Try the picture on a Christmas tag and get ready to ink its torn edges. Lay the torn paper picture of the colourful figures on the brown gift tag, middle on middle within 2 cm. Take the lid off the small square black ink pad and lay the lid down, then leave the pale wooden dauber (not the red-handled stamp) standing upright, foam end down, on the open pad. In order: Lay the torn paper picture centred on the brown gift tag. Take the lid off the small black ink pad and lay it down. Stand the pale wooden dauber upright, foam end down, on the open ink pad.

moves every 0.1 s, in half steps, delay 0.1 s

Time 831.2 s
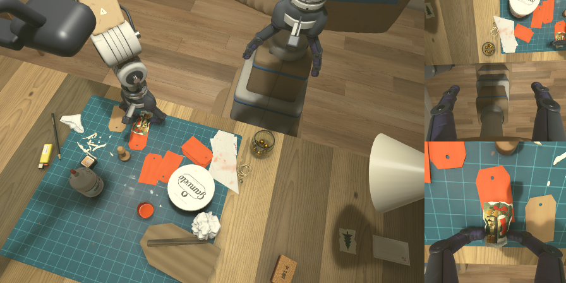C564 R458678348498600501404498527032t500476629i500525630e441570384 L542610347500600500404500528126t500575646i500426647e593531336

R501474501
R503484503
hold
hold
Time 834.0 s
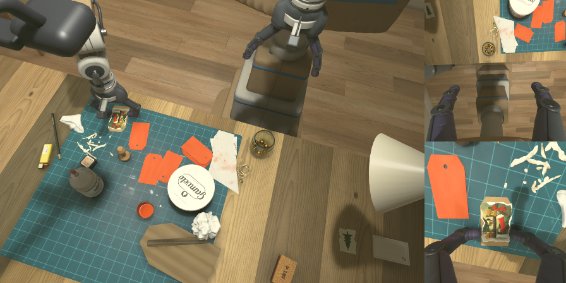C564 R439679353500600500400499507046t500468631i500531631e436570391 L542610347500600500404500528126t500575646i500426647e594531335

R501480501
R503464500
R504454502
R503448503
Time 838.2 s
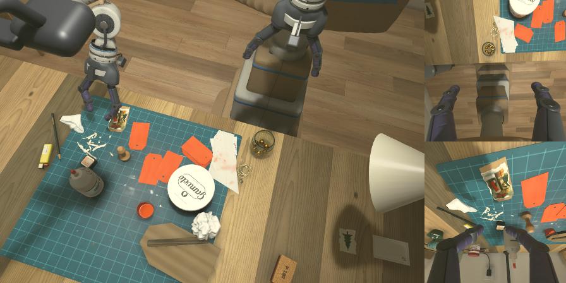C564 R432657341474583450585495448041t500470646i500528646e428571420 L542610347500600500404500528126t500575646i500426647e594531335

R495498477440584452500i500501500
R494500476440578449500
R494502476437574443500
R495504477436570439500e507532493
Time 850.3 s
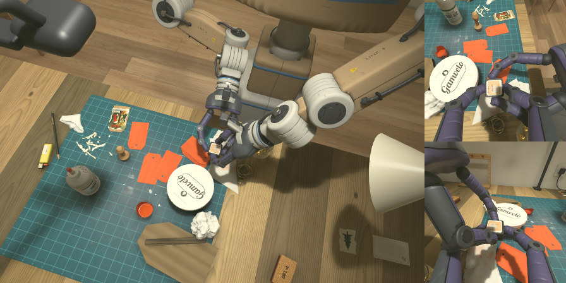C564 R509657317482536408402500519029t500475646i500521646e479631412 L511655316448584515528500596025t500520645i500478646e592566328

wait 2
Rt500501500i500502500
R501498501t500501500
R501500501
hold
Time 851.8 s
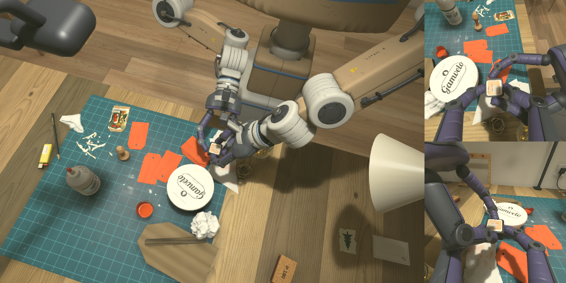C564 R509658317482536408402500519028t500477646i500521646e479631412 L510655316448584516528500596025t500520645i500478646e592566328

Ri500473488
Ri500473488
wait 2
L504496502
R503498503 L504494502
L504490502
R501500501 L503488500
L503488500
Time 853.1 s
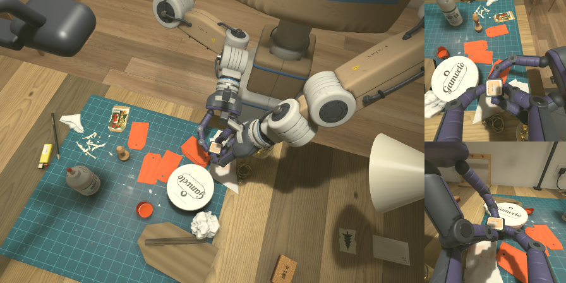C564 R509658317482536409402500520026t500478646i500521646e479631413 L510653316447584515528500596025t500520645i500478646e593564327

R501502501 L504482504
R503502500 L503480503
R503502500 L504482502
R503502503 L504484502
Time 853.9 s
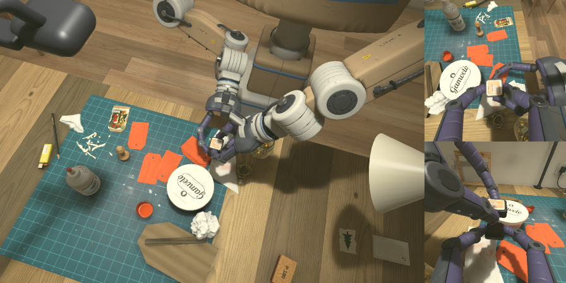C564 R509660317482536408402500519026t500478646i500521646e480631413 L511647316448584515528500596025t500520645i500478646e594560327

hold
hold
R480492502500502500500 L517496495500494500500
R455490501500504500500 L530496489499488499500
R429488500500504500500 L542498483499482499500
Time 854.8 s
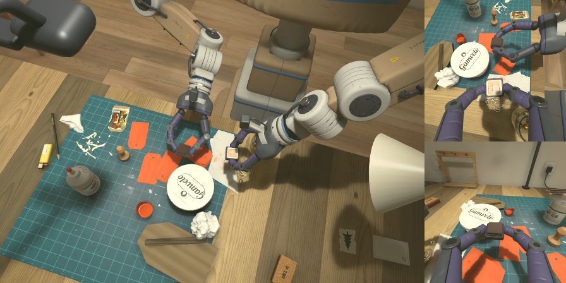C564 R487658316477536410403500525026t500478646i500521646e465625415 L522649310447585502506501600025t500520645i500478646e602556322

R383488499500512500500e434452517 L563526474499456501500
R384490498500512500500e441452516 L563528474499456501500
R381488498500512500500e446450515 L562526473498458504500
R384490498501510501500e453454513 L556526476497462506500
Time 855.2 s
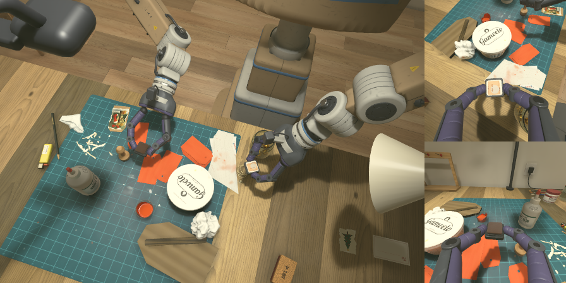C564 R461656316469536412406500533026t500478646i500521646e451616419 L534655304448584485474501597025t500520645i500478646e612557318

R384490498501510501500e458456511 L553524478497464506500e543536488
R388490499500512500500e466460507 L543524482498466507500e536538492
R397494500500510500500 L536524486498470507500
R412512499500508500500 L529526490497476506500
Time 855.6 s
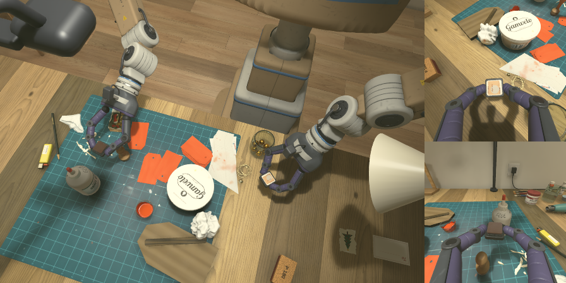C564 R437655315462536415409500540026t500478646i500521646e442606422 L544661298449581470450501587025t500520645i500478646e620564316

R426534500500508500500 L524530491498480504500
R457552501500506500500 L520534492500486503500
R483560502 L514536495499492501500e511542503
R499556501 L509532498499496501500e513546505
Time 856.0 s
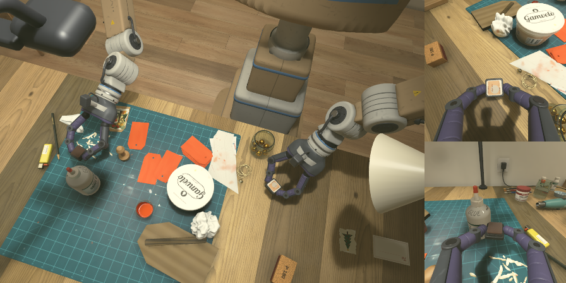C564 R423663314459536416410500545026t500478646i500521646e442607421 L549668296452580463440500580025t500520645i500478646e622570316

R503548503 L506530500499498501500
R503540503 L504524502499498501500
R503534503 L501518501
R503524500e529524490 L501512501
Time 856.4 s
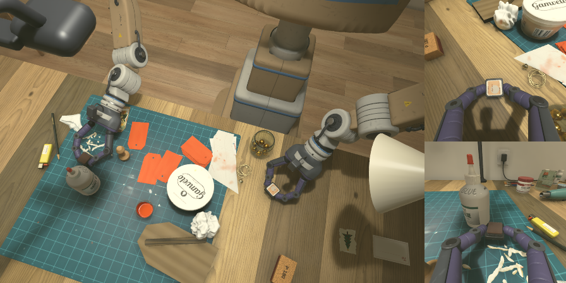C564 R423674315459536416410500544026t500478646i500521646e448613418 L549674296452579462438500579025t500520645i500478646e624578317

R503514500 L501508501501498501500
R503506503 L503504503
hold
hold
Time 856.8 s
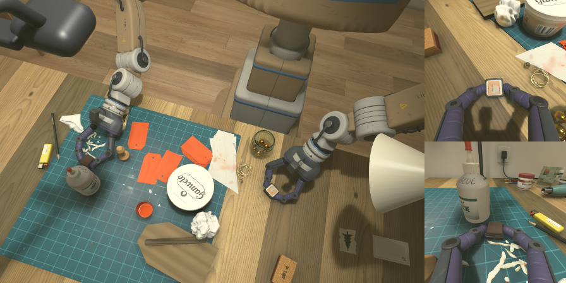C564 R423677315458536416410500545026t500478646i500521646e452616417 L549676296452579462437500578025t500520645i500478646e623580317

hold
hold
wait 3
Rt500519493i500474490 Lt500472486i500544473
Rt500509497i500487496 Lt500486495i500524491
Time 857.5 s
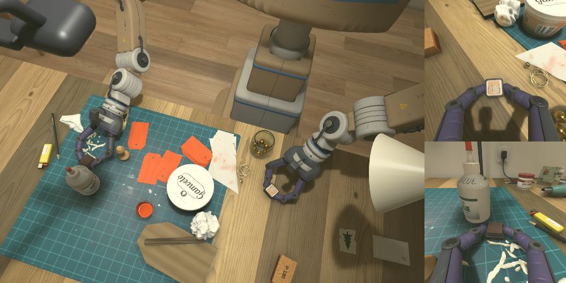C564 R423677315458536416411500545026t500478646i500521646e452616417 L549676296452579462437500578025t500520645i500478646e623580317

Rt500499500i500499500 Lt500501500i500500501
Rt500497500i500502500 Lt500502500i500498500
Rt500495500i500504500 Lt500504500i500496500
Rt500492500i500508500 Lt500509500i500491499
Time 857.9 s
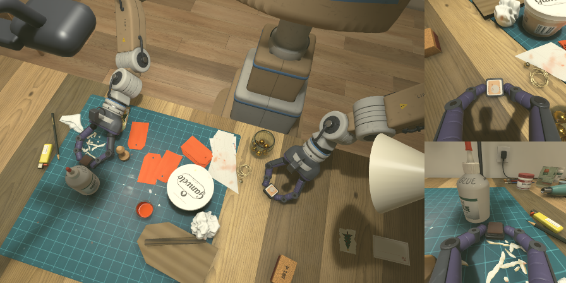C564 R423677315458536417411500545031t500476646i500523646e452616417 L549676296452579462437500578030t500523645i500476647e623580317

Rt500491501i500509500 Lt500511500i500490499
Rt500491501i500509500 Lt500507501i500494500
Rt500493501i500507500
Rt500494500i500502500
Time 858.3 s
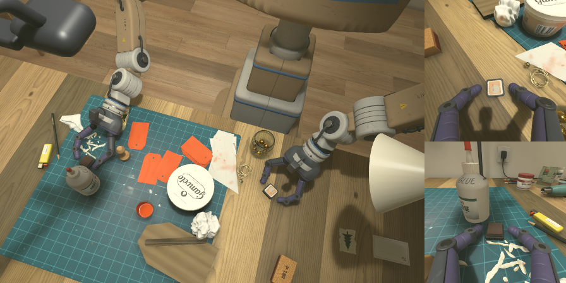C564 R423677315458536417411500545046t500469646i500532646e452616417 L549676296452579462437500578048t500533646i500467646e623580317

Ri500499500
Rt500503499i500494499e508510500
R506498500t500512498i500485497e522522509
Rt500519496i500476494e531528513
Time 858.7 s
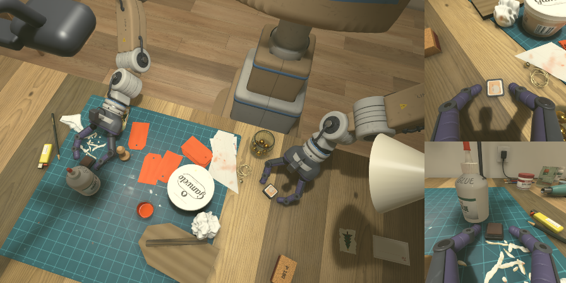C564 R423677314458536417411500545048t500467645i500531646e452617417 L549676296452579462437500578048t500532646i500468647e623580317

Rt500519495i500476492e533528513
Rt500493502i500510503e536528510
Rt500491502i500513503e538528506
Rt500489502i500515503e541526503
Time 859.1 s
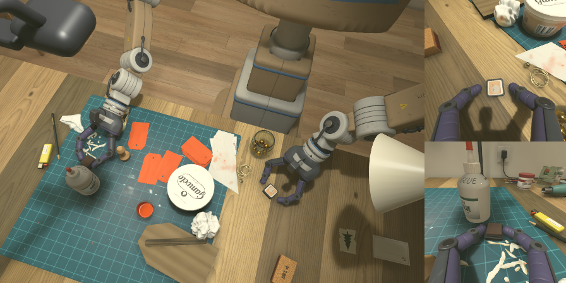C564 R423677315458536417411500545032t500475645i500523645e459622421 L549676296452579462437500578048t500532646i500468647e623580317

Rt500491501i500509501e543526499
Rt500494501e545524496
Rt500496501e546524494
Re546520488
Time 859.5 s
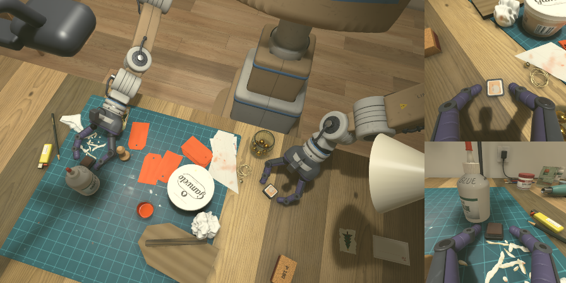C564 R423677315458536417411500545051t500466646i500533647e467627422 L549676296452579462437500578048t500532646i500468647e623580317

Re547518484
Rt500499500i500499500e548516478
Ri500498500e545514475
Rt500501500i500497500e544510474
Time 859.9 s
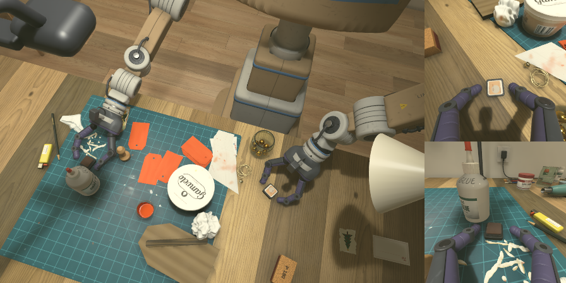C564 R423677315458536417411500545052t500465647i500534647e477631420 L549676296452579462437500578048t500532646i500468647e623580317

R504482502504500499500 L506486503
R505458506510500496500t500502500i500497500 L511470509
R512430510516500494500t500502500e512504513 L521454516
R525416515525500488500t500502500i500499500 L531444525
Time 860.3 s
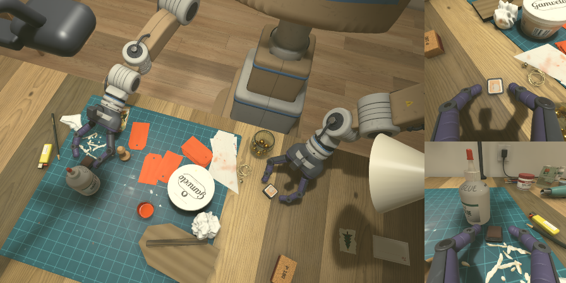C564 R423672315459541418411500545048t500466647i500531647e483633419 L551673297452579462437500578048t500532646i500468647e625578317

R547426516535500482500 L541446533
R567446517548500475500 L548450537
R578462518552500474500 L548456537
R581468518553500475500 L547460536e552486501
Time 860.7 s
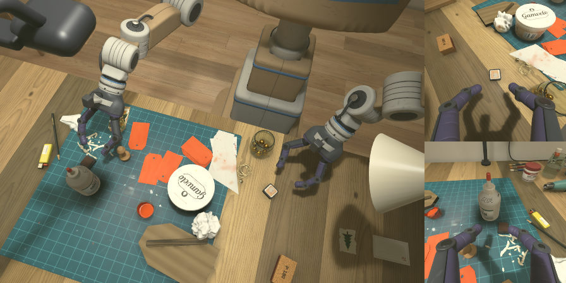C564 R434660319467567434411500545046t500468647i500531647e486633418 L559662304452579462437500578048t500532646i500468647e633569315

R570476514549498477500 L540466531e551496502
R552486509541498479500 L533474527
R535498506532498482500 L525478521
R518510502523500487500 L518482516
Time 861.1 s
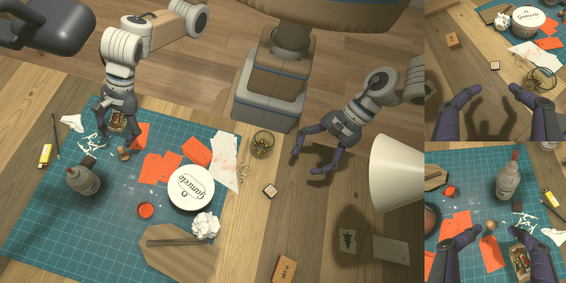C564 R448657323479589458410500544046t500468647i500531647e490631403 L567655310452579462437499578048t500532646i500468647e643567315

R508510500515500492500 L511488512
R504504502
L501498501
hold
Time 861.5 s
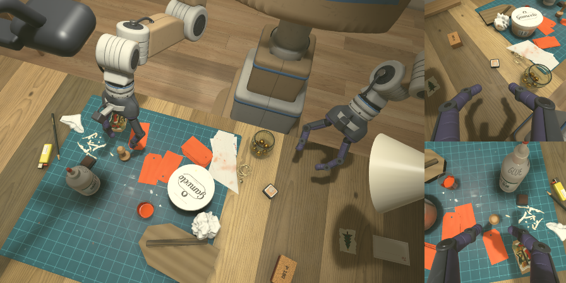C564 R449659323484593466410500544046t500468647i500531647e489629398 L569654312452579462437499578048t500532646i500468647e645565315

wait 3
L499498501
hold
hold
R499510496t500504500i500497500
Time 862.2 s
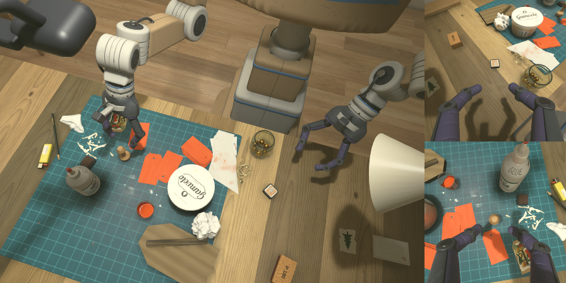C564 R449659323484593466410500544046t500468647i500531647e489629398 L569654311452579462437499578048t500532646i500468647e645565315

R498524491t500506500i500495500
R495532488t500506500i500495500
R495534488t500506500i500495500
R496528490t500504499i500495499
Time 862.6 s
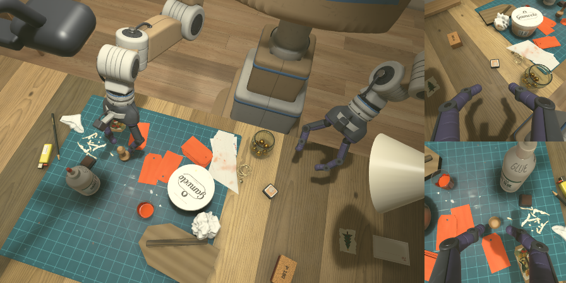C564 R449665321484593467410500544036t500474647i500527647e487629399 L569654311452579462437499578048t500532646i500468647e645565315

R499524493t500510497i500486496
R500518494t500501500i500498500
R499512496
R499504499
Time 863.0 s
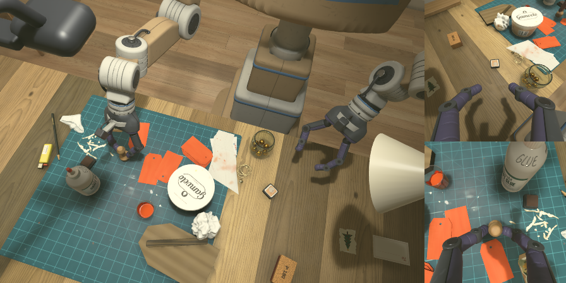C564 R448670319484593467410500544022t500480645i500519645e485628399 L569654311452579462437499578048t500532646i500468647e645565315

Rt500498500
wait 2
Rt500505500i500495500
hold
Ri500495500
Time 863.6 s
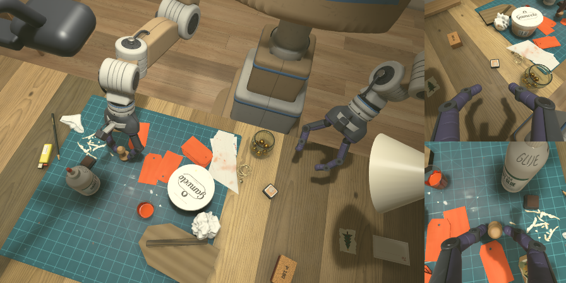C564 R448671319484593466410500544028t500477646i500522647e484628399 L569654311452579462437499578048t500532646i500468647e645565315

Rt500505500i500495500
Rt500505500i500495500
Rt500505500i500495500
Rt500505500i500495500
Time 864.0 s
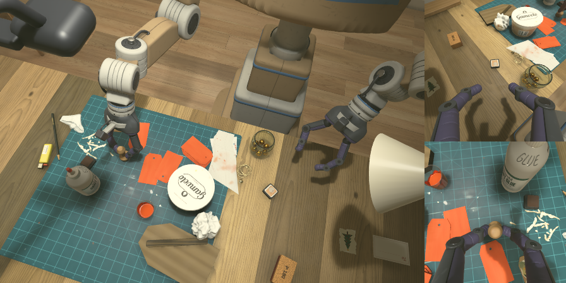C564 R448671319484593466410500544015t500484646i500516647e484628399 L569654311452579462437499578048t500532646i500468647e645565315

Rt500505500i500495500
Rt500501499i500498499
Rt500504498i500493497
Rt500507496i500488494
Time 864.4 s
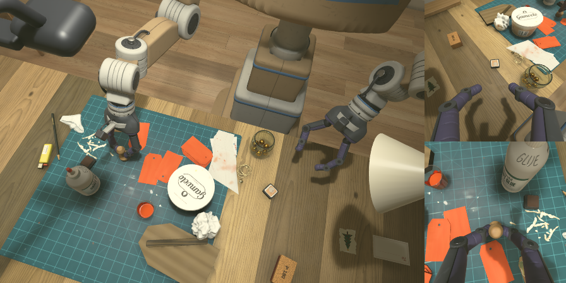C564 R448671319484593466410500544009t500488647i500513647e484628399 L569654311452579462437499578048t500532646i500468647e645565315

Rt500509496i500487494
hold
hold
R500480503
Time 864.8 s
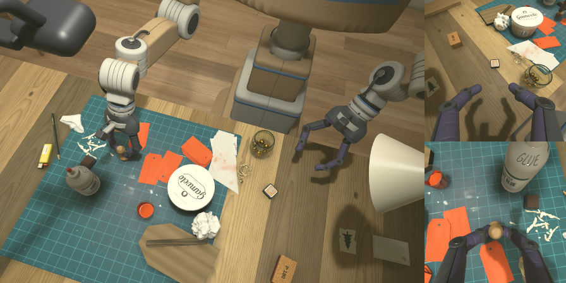C564 R448671319484593466410500544007t500488645i500512646e484628399 L569654311452579462437499578048t500532646i500468647e645565315

R496464501500498500500
R479458498500492500500
R459460494500488500500
R448472491500484500500
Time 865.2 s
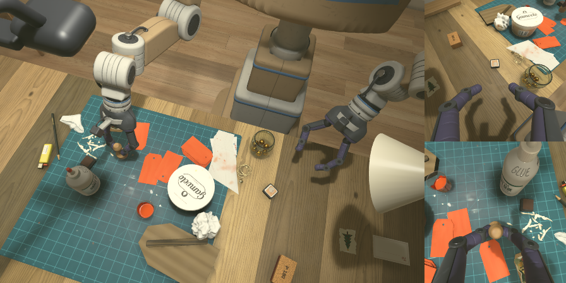C564 R446665318484593466409500542007t500488645i500512646e485627397 L569654311452579462437499578048t500532646i500468647e645565315

R442486490501482501500
R442494490501484501500
R448496493500486500500
R454498494499486501500e455470484
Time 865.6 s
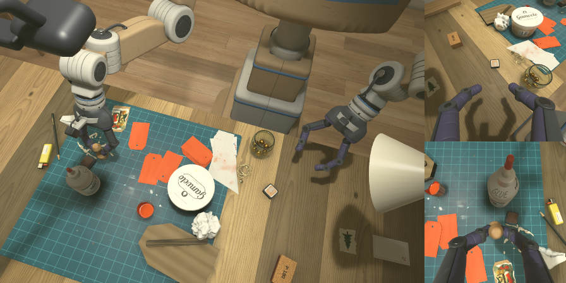C564 R434662316489593465405500530007t500488645i500512646e479622390 L569654311452579462437499578048t500532646i500468647e645565315

R461500495499486501500
R469504496500490500500
R476510498500492500500
R484514501
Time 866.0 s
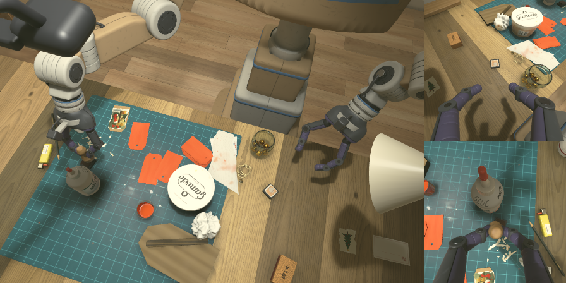C564 R425663314492593464402500521007t500488645i500512646e471616387 L569654311452579462437500578048t500532646i500468647e645565315

R493514501
R499512501
R501508501
R503502503
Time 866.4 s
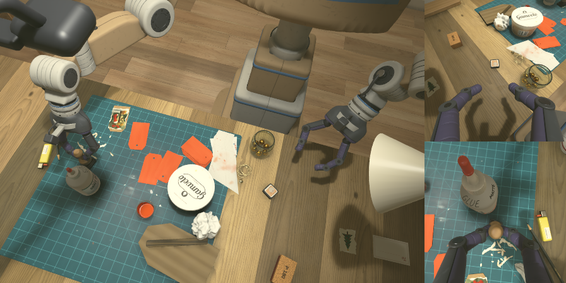C564 R423667314493593464402500519007t500488645i500512646e468615387 L569654311452579462437500578048t500532646i500468647e645565315

R503498503
hold
hold
Rt500504499i500494498
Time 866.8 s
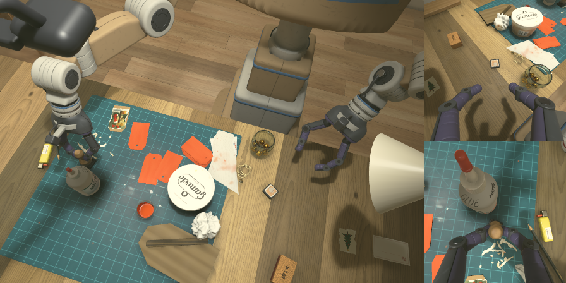C564 R423668314493593464402500519007t500488645i500512646e468615388 L569654311452579462437500578048t500532646i500468647e645565315

Rt500501500i500499500
Rt500498500i500502500
Rt500496500i500504500
Rt500489500i500511500
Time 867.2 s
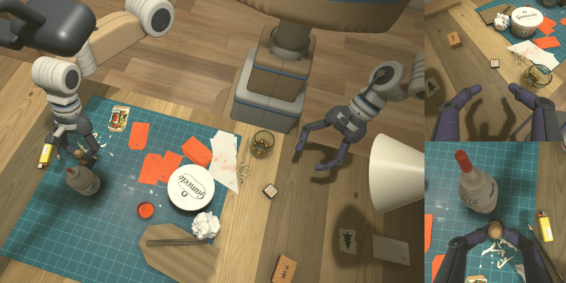C564 R423668314493593464402500519009t500487646i500513647e468615388 L569654311452579462437500578048t500532646i500468647e645565315

Rt500488500i500512500
Rt500491500i500509500
hold
hold
